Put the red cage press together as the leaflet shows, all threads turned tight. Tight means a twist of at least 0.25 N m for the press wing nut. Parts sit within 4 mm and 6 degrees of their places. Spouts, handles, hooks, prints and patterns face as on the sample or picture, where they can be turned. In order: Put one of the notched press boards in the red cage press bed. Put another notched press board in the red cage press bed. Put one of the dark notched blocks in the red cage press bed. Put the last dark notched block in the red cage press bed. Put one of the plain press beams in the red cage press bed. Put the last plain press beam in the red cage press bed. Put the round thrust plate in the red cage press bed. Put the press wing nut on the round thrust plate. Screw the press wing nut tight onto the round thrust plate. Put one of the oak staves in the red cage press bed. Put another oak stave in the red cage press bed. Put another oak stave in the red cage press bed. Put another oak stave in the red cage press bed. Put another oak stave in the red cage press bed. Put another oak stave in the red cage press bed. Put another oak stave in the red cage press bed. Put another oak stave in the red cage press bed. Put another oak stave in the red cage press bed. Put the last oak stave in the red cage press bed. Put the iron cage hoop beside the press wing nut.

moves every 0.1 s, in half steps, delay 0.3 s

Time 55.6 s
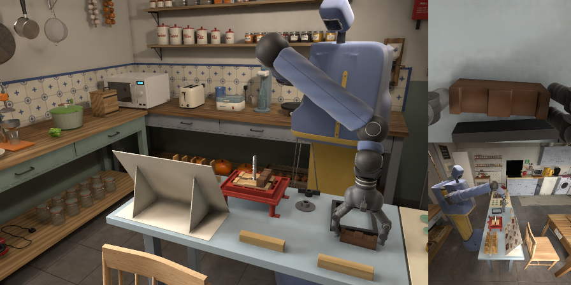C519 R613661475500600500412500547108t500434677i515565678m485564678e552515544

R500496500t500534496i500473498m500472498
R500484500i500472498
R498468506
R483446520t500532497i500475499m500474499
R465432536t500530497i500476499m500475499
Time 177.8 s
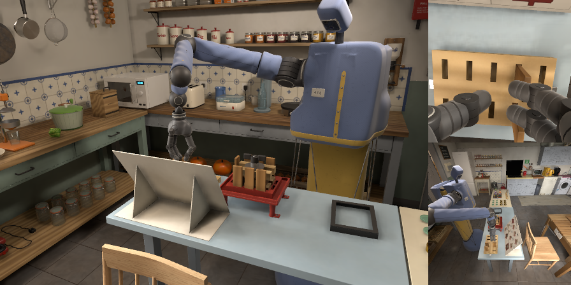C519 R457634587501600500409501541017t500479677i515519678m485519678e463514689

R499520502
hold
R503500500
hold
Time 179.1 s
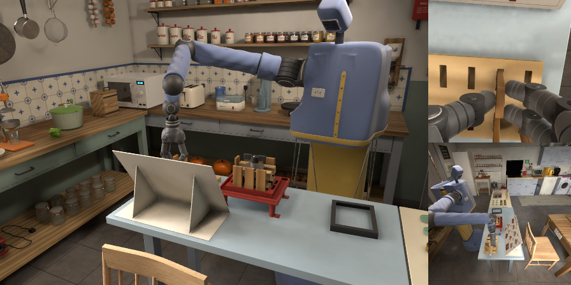C519 R451642589500600500409500541007t500485678i515514679m485515678e462518690

R503494500t500530483i500478489m500479490
R504482501t500529484m500478490
R506468500
R518448491
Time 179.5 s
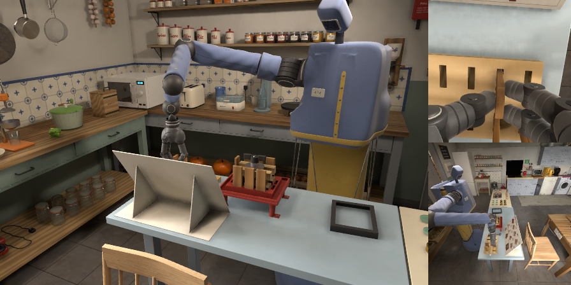C519 R451642589500600500409500541003t500487676i515513678m485513677e462519690

R534434482e506470490
R564436465e506464471
R590448450e505464451
R605460442502500501500e503466437
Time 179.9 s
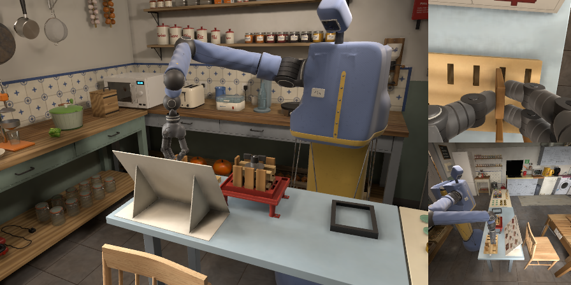C519 R453634588500600500409500541003t500487676i515513678m485513677e462517691

R606464440e506466431
R607468442e508472426
R610468441500500500500e511470422
R611470440e515468418
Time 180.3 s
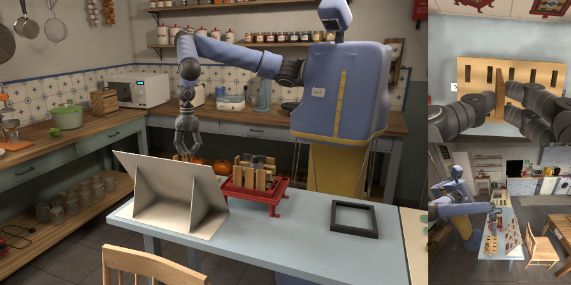C519 R470624578498600500409498541003t500487676i515513678m485513677e464508682

R609474440500500500500e517472412
R602480445e516478419
R590486453e517482428
R575492464
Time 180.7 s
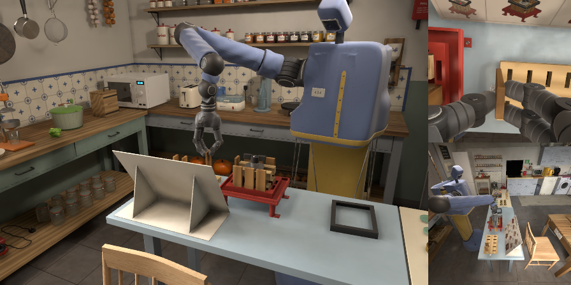C519 R493618565497600501409497541003t500487676i515513678m485513677e466500665

R560498472
R541502482
R526500488500500500500
R514498493
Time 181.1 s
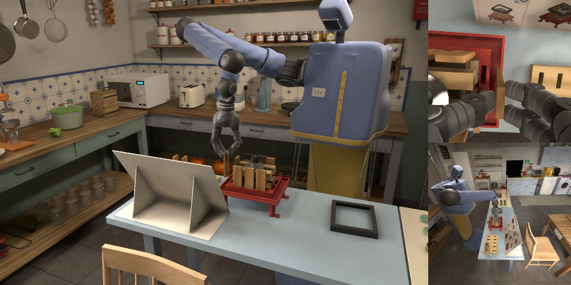C519 R510616556497600501409497541003t500487676i515513678m485513677e470495649

hold
hold
hold
R506508502
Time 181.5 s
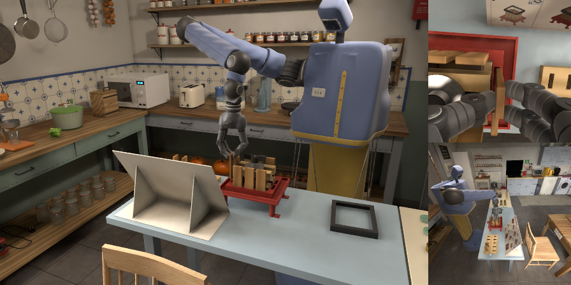C519 R514617553497600501409497541003t500487676i515513678m485513677e472494643

R509520502500502500500
R509528502
R504530501
R503526500
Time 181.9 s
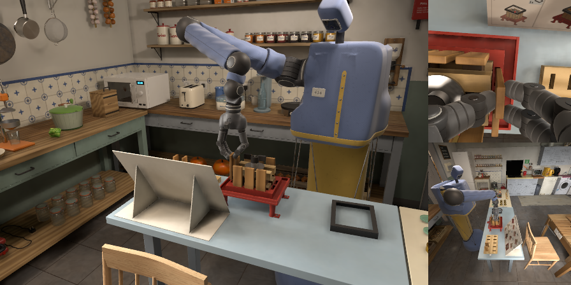C519 R515619553497600501409497541003t500487676i515513678m485513677e472495643

R503518500
R504508501
hold
hold
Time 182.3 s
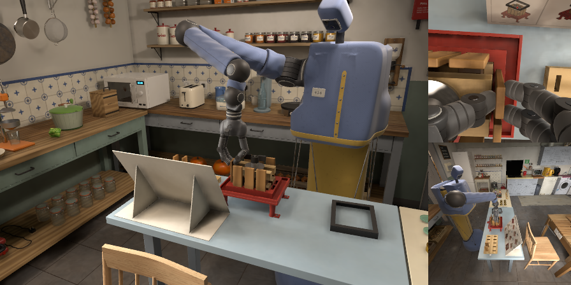C519 R515625553497600501409497542003t500487676i515513678m485513677e470499641

hold
hold
Rt500515493i500488495m500489495
Rt500499500i500499500m500499500
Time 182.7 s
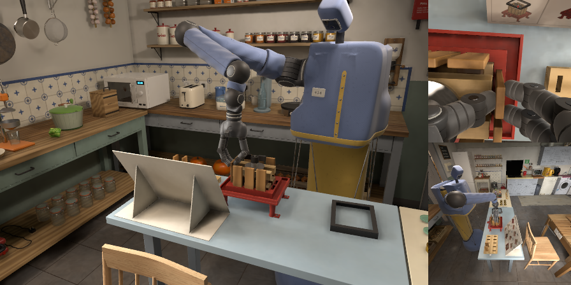C519 R515626554497600501409497542003t500487676i515513678m485513677e470500641

Rt500499500i500501500m500501500
Rt500498500i500502500m500502500
Rt500497500i500504500m500504500
Rt500497500
Rt500497500
Rt500497500
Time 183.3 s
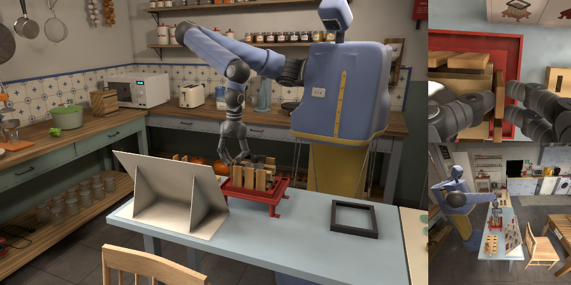C519 R515626554497600501409497542009t500484676i515515678m485515678e470500641

hold
hold
R503490500
R503478500e502488510
R498464506i500501500e502482523
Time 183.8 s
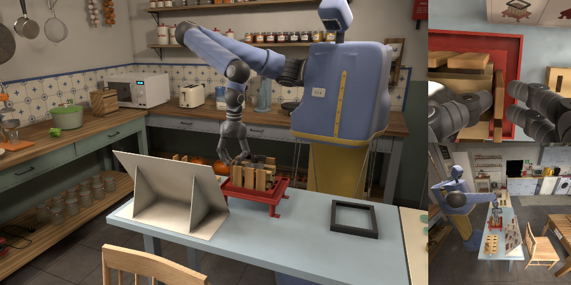C519 R515626554497600501409497542015t500480676i515518678m485518678e470500641

R489452517m500501500e499482538
R467458532i500501500e491492560
R443480554500500500500i500501500e482510579
R425502570e475526597
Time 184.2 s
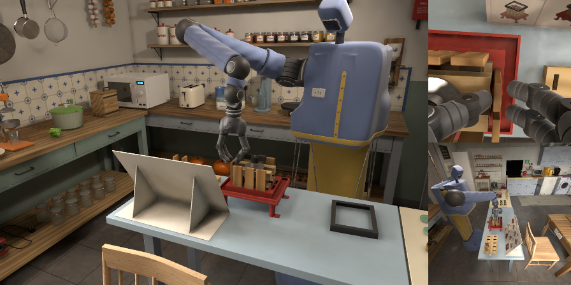C519 R514621554497600501409497542016t500480676i515518678m485518678e471497642

R416516578e473536609
R413522578500500500500e478542607
R411522580500500500500e482546608
R414522579e487546605
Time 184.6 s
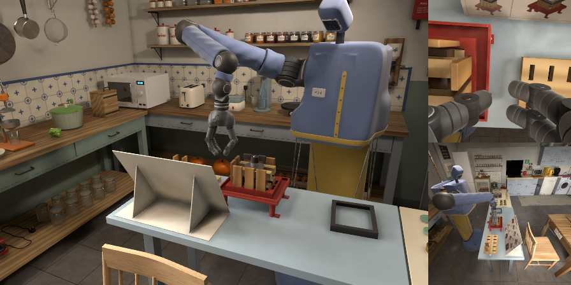C519 R501618566498600500409498542017t500480676i515519678m485519678e468498659

R416524581e492548599
R413524581502500501500e495550598
R411522580e499550594
R411524580500500500500e503552589
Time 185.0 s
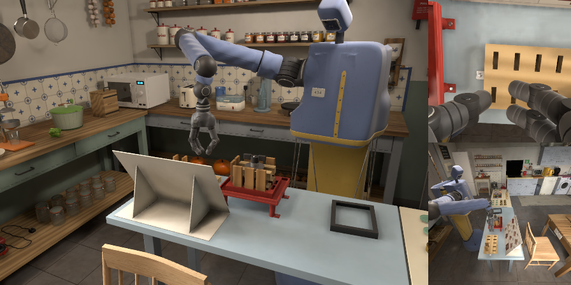C519 R483624583499600500409499542017t500480676i515519678m485519678e464506681

R414524579e507550582
R419524573e507548572
R429528565502500501500e506546558
R445530553e506534542
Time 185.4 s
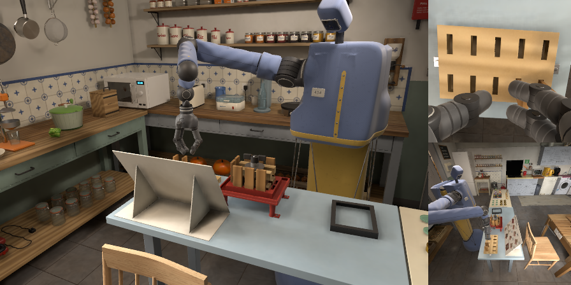C519 R464629599500600500409501542017t500480676i515519678m485519678e464517702

R463536534
R480532517
R495524506
R502514501
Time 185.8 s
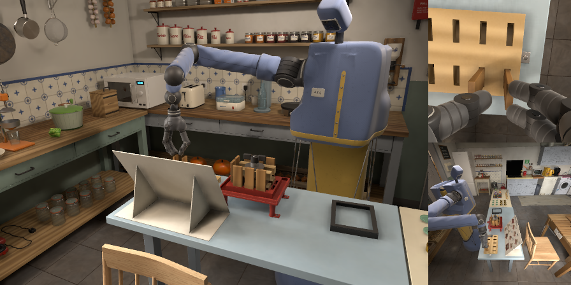C519 R450636612501600500409501541017t500480676i515519678m485519678e466525715

hold
R503498500
hold
hold
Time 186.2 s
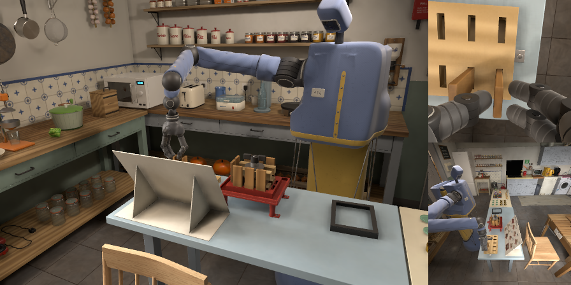C519 R448642614500600500409500542017t500480676i515519678m485519678e466528716

R506496500
R507496498
hold
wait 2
Rt500504500i500494500m500496500
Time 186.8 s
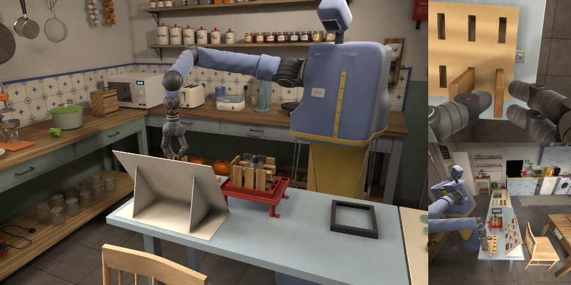C519 R448642614500600500409500542017t500480676i515519678m485519678e466528716

hold
Rt500504500i500494499m500495500
Rt500504500i500494499m500495500
Rt500499500i500495500m500495500
Rt500505498i500496499m500497499
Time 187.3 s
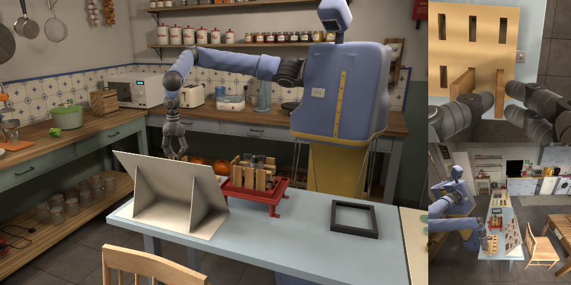C519 R449642613500600500409500542010t500483676i515515678m485516678e466528716

Rt500517493i500489495m500489495
Rt500528486i500482490m500482491
R504488501t500529484i500479489m500479489
R504474501i500477489m500478490
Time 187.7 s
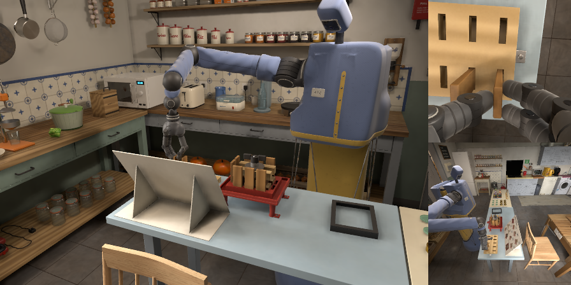C519 R449642613500600500409500542006t500483676i515512678m485513678e466528716

R504450501500504500500t500528485m500478490
R504424501500514500500
R507410498500522500500e506478508
R512414495500528500500e507464501
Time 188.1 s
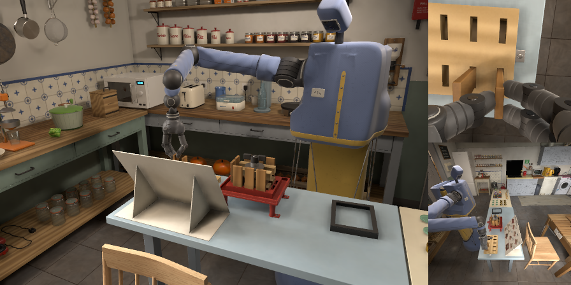C519 R449639613500600500409500542003t500486676i515512678m485512677e466528716

R518418491500530500500e510448495
R527420486501534498500e512434489
R550414475501544498500e512428479
R576414463501552498500e510432469
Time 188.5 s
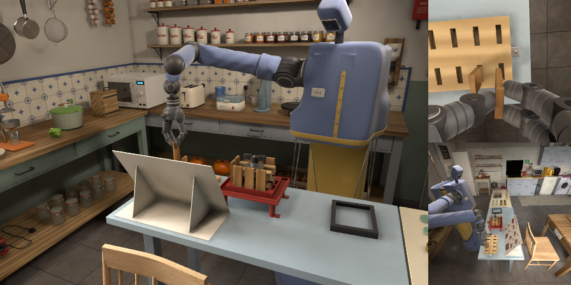C519 R450622613500600499417500556003t500486676i515512678m485512678e467523718

R597428451501560498500e507438461
R606448446500564497500e505446451
R609462443500566497500e503454444
R609468443500566497500e502458442
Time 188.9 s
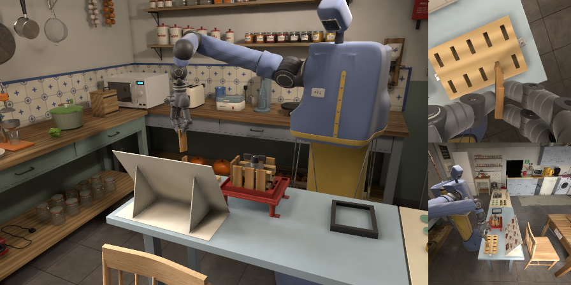C519 R461605607500600500440500580003t500486676i515512678m485512678e470509714

R608468444500566497500e504460440
R606468446500566497500e505460439
R605470447498566496500e508462438
R603470446498566496500e509462437
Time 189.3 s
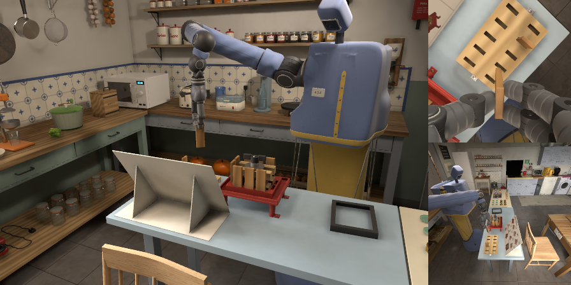C519 R483597595500600500484500599003t500486676i515512678m485512678e471496702

R605472445498566496500e511464431
R606472443500568497500e512464424
R603474438500570497500e516466416
R604478430498570496500e518468411
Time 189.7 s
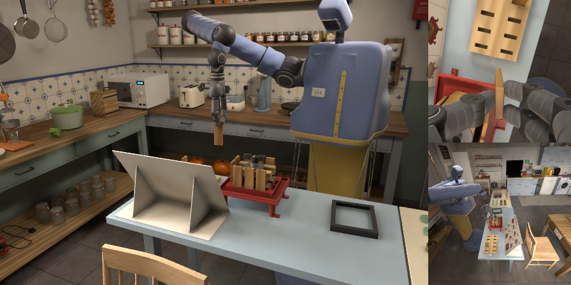C519 R504591584500600500532500595003t500486676i515512678m485512678e474486688

R599482424498570496500e521472405
R597484417498570496500e525476396
R595490410500568497500e526484389
R591496405500568497500e529492383
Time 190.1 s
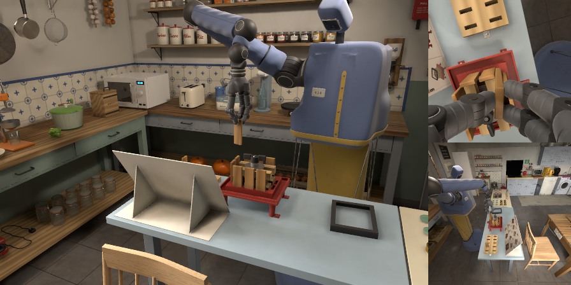C519 R524586570500600500574500568003t500486676i515512678m485512678e478476669

R588508399498568496500e528502380
R583522402498564496500e527514381
R567554418500560497500e517536391
R550584435500556497500e503556403
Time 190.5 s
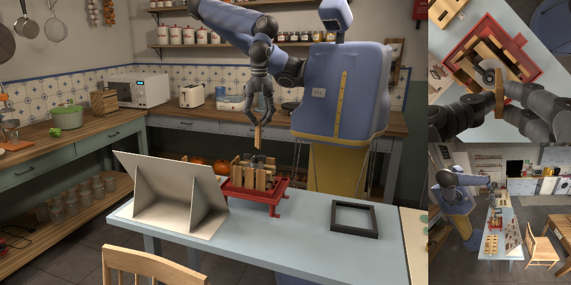C519 R543585551501600500597499524003t500486676i515512678m485512678e486470644

R527598462497548497500e486568430
R507596485497540497500e475568458
R498582499497530497500e474562475
R497566503498524499500e477552483
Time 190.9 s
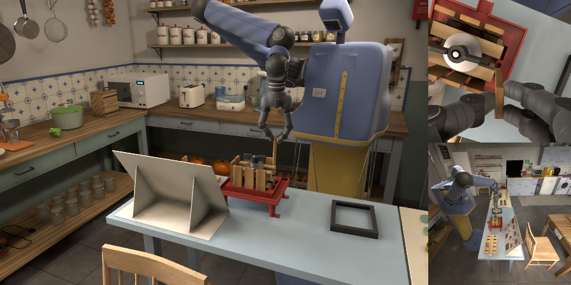C519 R555598535502600501598499481003t500486676i515512678m485512678e492475620

R499544502498516499500e485536490
R502528501500508500500e488526495
R502512501499504502500e493516499
Re494510500
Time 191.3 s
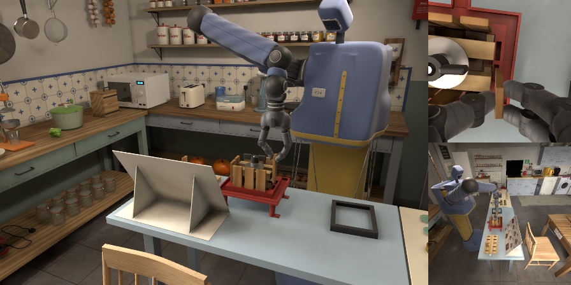C519 R554614535503600500592498461003t500486676i515512678m485512678e488486612

hold
hold
R502508501501500498500
R499520502501502498500
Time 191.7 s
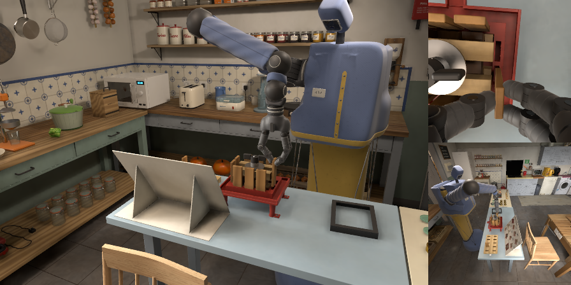C519 R554617535502600499591498458003t500486676i515512678m485512678e487489611

R499528502
R502528501
R504526501
R504520501e494516495
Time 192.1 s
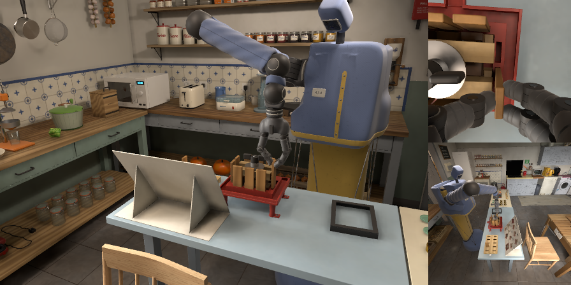C519 R553620535503600500591497458003t500486676i515512678m485512678e486491611

Re498504499
hold
hold
R502498501
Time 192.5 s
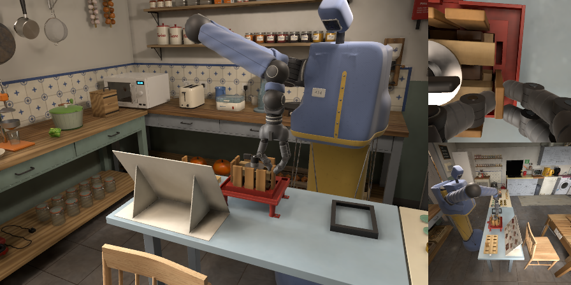C519 R553625535503600500591497458003t500486676i515512678m485512678e485494609

hold
hold
Rt500514494i500488495m500488495
Rt500501500i500499500m500499500
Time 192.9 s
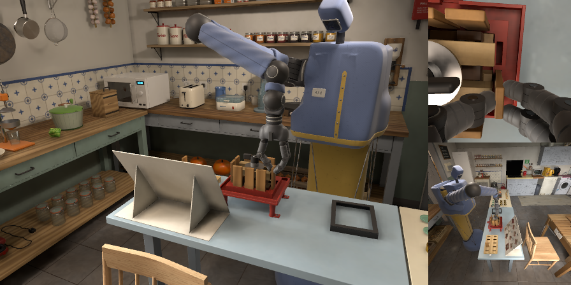C519 R553625535503600500591497458003t500486676i515512678m485512678e485494609

Rt500499500i500501500m500501500
Rt500498500i500502500m500503500
Rt500497499i500503499m500503499
Rt500497499i500503499m500503499
Ri500503500
Rt500499501i500504501m500503501
R503490500t500499501m500502501
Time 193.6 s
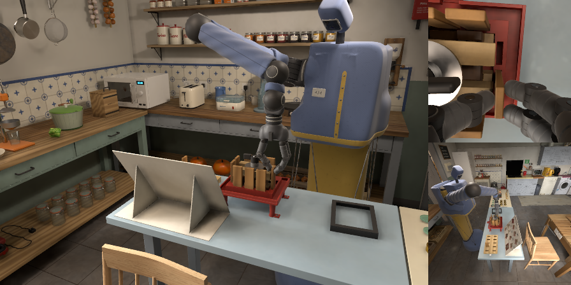C519 R553625535503600500591497458010t500483676i515515678m485516678e485494609

R503476500t500499501i500502500
R504452501
R503426503t500499500e504462529
R495406509e504450545
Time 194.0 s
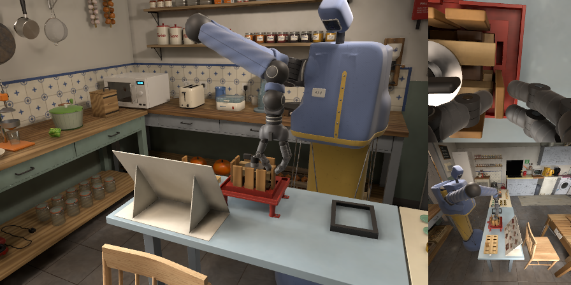C519 R553625535503600500591497458015t500480676i515519678m485519678e485494609

R480400517e499448562
R457418535e485464579
R432452555e468488593
R412490567e454512600
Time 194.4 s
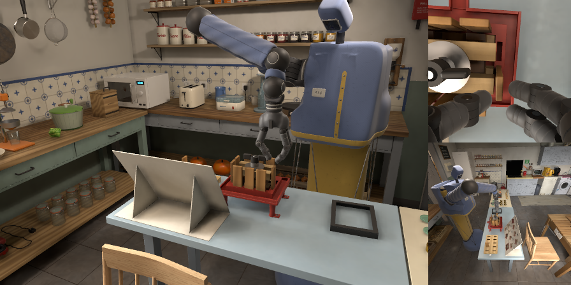C519 R553611536503600499591497458017t500479676i515519678m485519678e486486615

R405518572502500501500e451530598
R407534573e454538595
R409538573e458542596
R409536573502500504500e461544595
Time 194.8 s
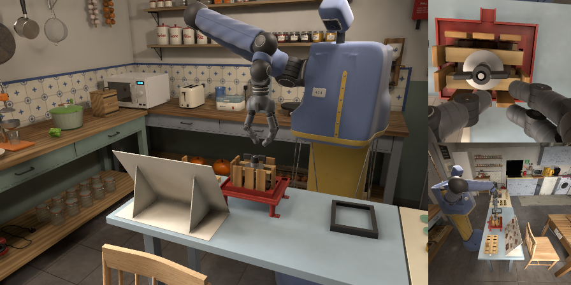C519 R539601546503600499590497458017t500479676i515519678m485519678e481482635

R408536574e465546596
R408538574e468548599
R407538573500500503500e474550599
R407538573e480552598
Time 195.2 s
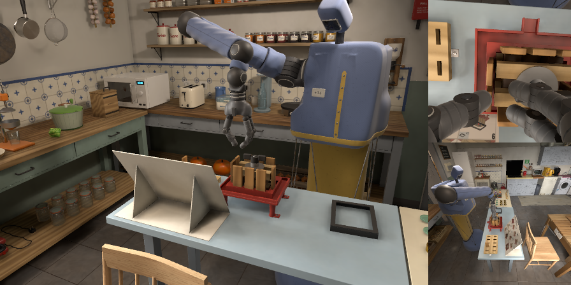C519 R519608562503600499591497458017t500479676i515519678m485519678e472490655

R407536573e484554596
R408536574502500504500e488554592
R407536573e492554590
R408538571e496556588
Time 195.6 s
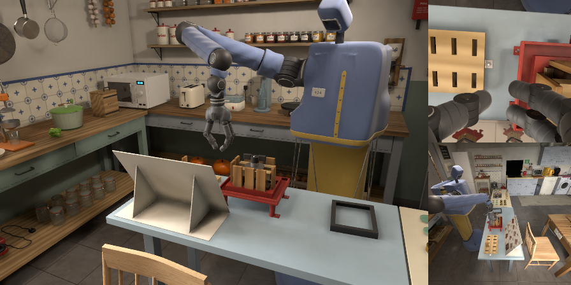C519 R499617577502600499591497458017t500479676i515519678m485519678e466500676

R407538573e498558585
R412538570e502552575
R421538562502500504500
R439538548
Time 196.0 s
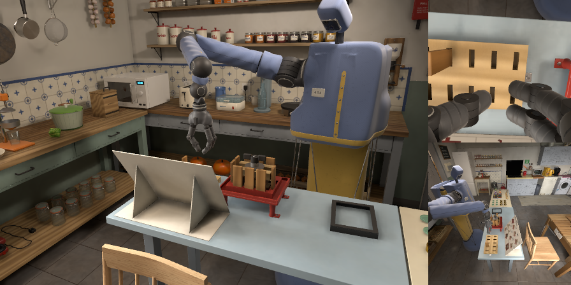C519 R480626593502600500591498458017t500479676i515519678m485519678e465511696

R459540533
R477536517
R492528506
R500514500
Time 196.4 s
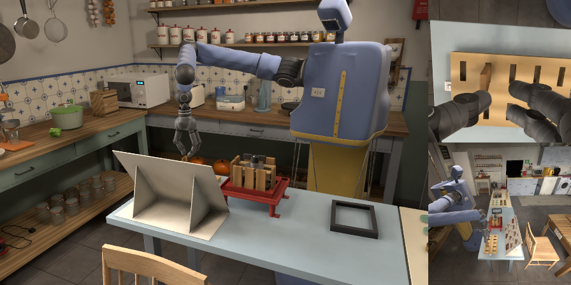C519 R463635606501600500591499458017t500479676i515519678m485519678e465521709

hold
R504498501499500502500
hold
hold
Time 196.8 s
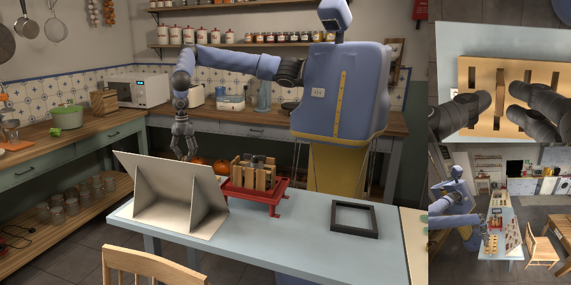C519 R460641608501600500591500458017t500479676i515519678m485519678e465525711

Rt500504500i500495500m500495500
hold
Rt500504500i500495500m500495500
Rt500504500i500495500m500495500
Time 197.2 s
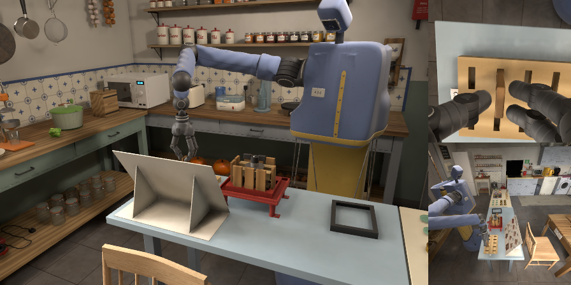C519 R460641608500600500591500458017t500479676i515519678m485519678e465525711

Rt500504500i500495500m500495500
Rt500504498i500497498m500496498
R503498500t500515493i500489495m500488495
Rt500526486i500481490m500481490
